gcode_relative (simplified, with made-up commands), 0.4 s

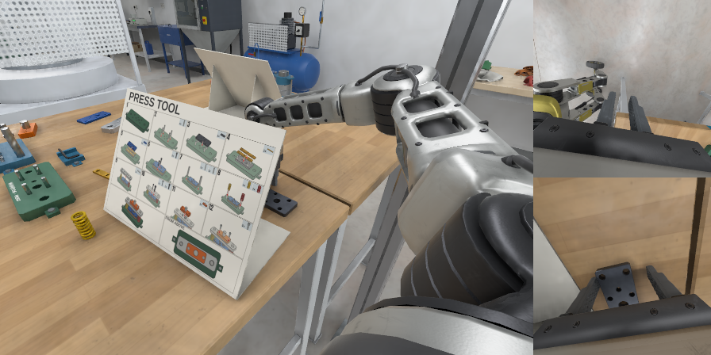R 472 -475 16, 1 0 -100, 3 -100 0, 82. L 281 300 216, 0 0 -100, 100 -7 0, 24. Base. Head -49 34. Camera 98 -66 433, 55 -62 -57, -75 -66 0

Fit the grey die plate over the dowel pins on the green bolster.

T1 G91 G1 X-3.7 Y2.5 Z-1.0
